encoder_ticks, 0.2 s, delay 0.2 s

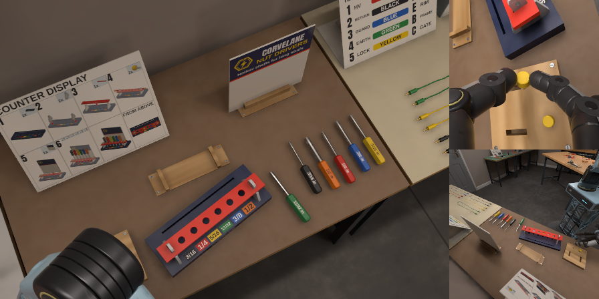R joints -54 44 25 123 -74 65 -65, 362 420 918, 62 -33 -71, -76 -49 -43, 12, tips 0 -20 175, 30 98 175, 0 16 177, -30 96 176. Torso joints 558. Base. Camera 207 113 2275, 38 11 -92, 30 -95 1
1428,2553,2335,3448,1210,2793,1308,12,0,-20,175,30,98,175,0,16,177,-30,96,176,558,0,0,2048

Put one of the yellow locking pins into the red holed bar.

1460,2508,2321,3442,1298,2737,1563,0,0,-11,172,30,95,177,0,0,170,-30,96,176,558,0,0,2048
